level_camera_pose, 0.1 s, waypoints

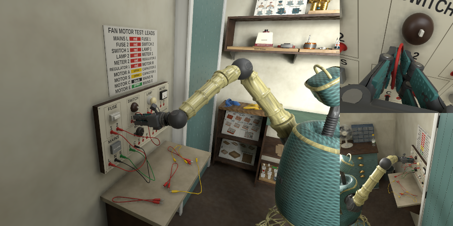R -154 387 951, -85 21 48, 49 2 87, 10. Base. Camera 1500, 1 34 94, 100 -2 0
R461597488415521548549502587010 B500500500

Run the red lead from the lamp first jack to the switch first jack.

R461597488415521548549502587000
